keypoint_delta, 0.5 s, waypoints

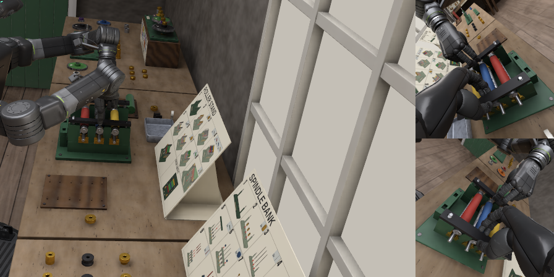R -232 783 1600, 1 100 1, -18 -1 98, 16, tips 16 31 124, 24 62 125, 7 62 125, -10 43 56, -22 42 51. L -257 778 1752, 0 100 -2, -20 2 98, 16, tips 14 -31 124, 24 -62 125, 7 -63 125, -11 -43 56, -22 -42 51. Base. Camera 918, 7 45 89, 99 -15 0

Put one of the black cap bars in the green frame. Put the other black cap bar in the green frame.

R501506500496501514502501485t503527489i497486494m499486494r500500500l500500500 L500505500503499484496499514t503474490i498513495m499513494r500500500l501501500 B500500500
